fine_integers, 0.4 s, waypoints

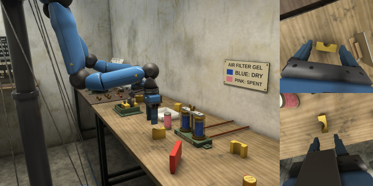R 399 -404 100, 0 1 -100, -11 -99 -1, 46. L 614 223 56, 22 37 -90, 86 -52 0, 81. Base. Camera -24 -1248 451, 39 89 -23, 91 -41 -5
39895,-40398,10047,-31308,1675,1,4578,61433,22274,5584,-24925,-14085,-5671,8110,0,0,0

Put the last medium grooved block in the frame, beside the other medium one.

39894,-40403,10049,-31308,1675,-1,4578,61452,22271,5569,-24928,-14085,-5672,4281,4,14,2
